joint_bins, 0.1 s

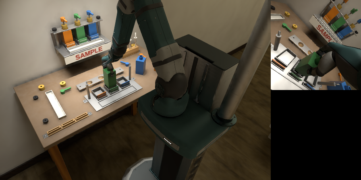R joints 94 32 126 -14 -5, 36 -486 978, -5 2 -100, -1 -100 -2, 47, tips 15 14 125, 21 76 125, 4 76 125. Torso joints 750. Base. Camera 515 365 1720, -46 -58 -67, -79 61 2

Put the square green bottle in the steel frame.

128 133 127 124 128 87 128 128 128 128 128 128 128 128 128 128 128 128 128
